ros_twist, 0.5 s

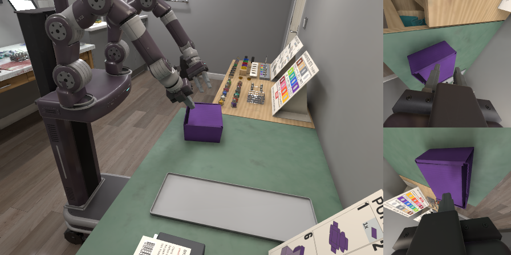R 481 -58 142, 46 43 -78, -85 -5 -53, 0. L 515 150 141, 51 -46 -73, 79 -9 61, 36. Base. Camera 606 -964 574, -11 85 -51, 99 16 5

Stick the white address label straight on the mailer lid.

right_twist: {linear: {x: -0.027, y: -0.183, z: 0.022}, angular: {x: -0.55, y: -0.13, z: -0.26}}
right_gripper: {position: 0.030}
left_twist: {linear: {x: 0.009, y: -0.010, z: 0.012}, angular: {x: 0.66, y: -0.06, z: -0.67}}
left_gripper: {position: 0.036}
cmd_vel: {linear: {x: 0.000, y: 0.000}, angular: {z: 0.000}}
